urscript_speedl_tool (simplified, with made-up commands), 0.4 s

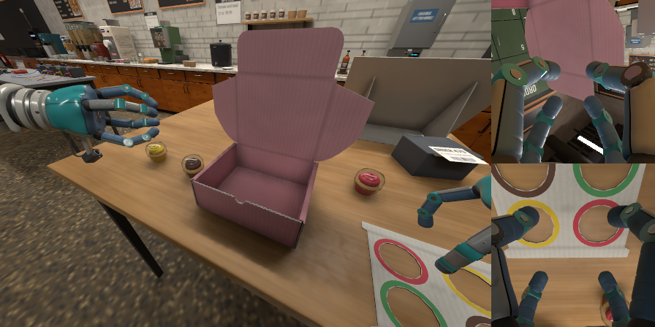R 284 211 103, -1 100 1, -32 -1 95, 78, tips 0 -46 123, 46 0 123, 0 46 123, -46 0 123. L -175 107 295, 91 20 36, -40 60 69, 35, tips 0 24 123, 24 0 123, 0 -24 123, -24 0 123. Base. Head 5 36. Camera 1151, 0 58 81, 100 0 0

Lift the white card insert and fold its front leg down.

right: speedl(in_tool([0.000, 0.000, 0.000, 0.00, 0.00, 0.00]), a=5)
right: rq_move(96)
right: set_thumb([0.000, 0.000, 0.000])
right: set_index([0.000, 0.000, 0.000])
right: set_middle([0.000, 0.000, 0.000])
right: set_ring([0.000, 0.000, 0.000])
left: speedl(in_tool([0.158, 0.006, 0.022, -0.34, 0.56, -0.20]), a=5)
left: rq_move(184)
left: set_thumb([0.000, 0.000, 0.000])
left: set_index([0.000, 0.000, 0.000])
left: set_middle([0.000, 0.000, 0.000])
left: set_ring([0.000, 0.000, 0.000])
set_base([0.000, 0.000, 0.000])
set_head([0.00, 0.00])
